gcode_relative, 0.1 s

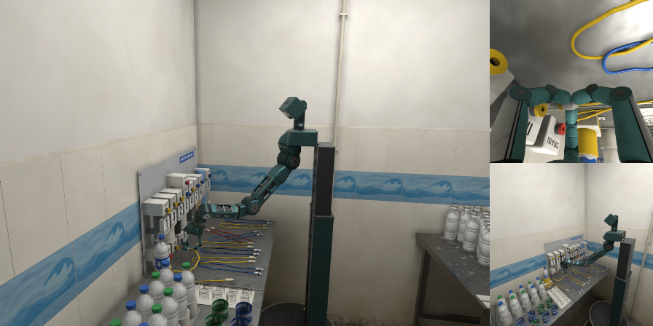R 595 296 77, 21 24 -95, -64 76 4, 10, tips 0 -10 135, 9 5 135, -17 10 137. Base. Camera 140 1747 849, 11 -97 -20, -99 -11 1

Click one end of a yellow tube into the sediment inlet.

G91 G1 X0.4 Y-0.4 Z0.6 A0.0 B0.0 C0.0 S0.0
